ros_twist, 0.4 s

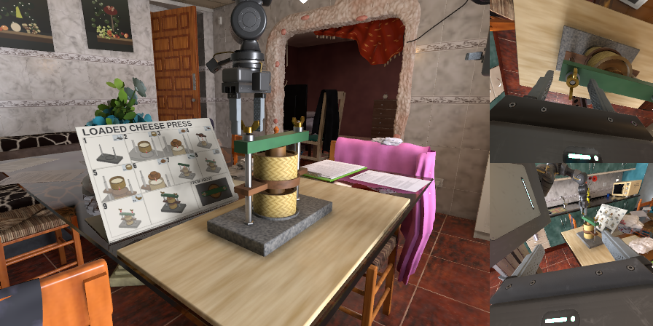R 359 -98 446, -35 93 -10, 93 36 10, 110. L 203 661 271, 0 1 -100, 67 -74 0, 66. Base. Camera -414 758 337, 96 -14 -23, -15 -99 -1

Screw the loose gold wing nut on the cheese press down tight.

right_twist: {linear: {x: 0.000, y: 0.000, z: 0.000}, angular: {x: 0.00, y: 0.00, z: 0.00}}
right_gripper: {position: 0.110}
left_twist: {linear: {x: -0.086, y: -0.005, z: 0.001}, angular: {x: -0.01, y: 0.01, z: 0.32}}
left_gripper: {position: 0.066}
cmd_vel: {linear: {x: 0.000, y: 0.000}, angular: {z: 0.000}}
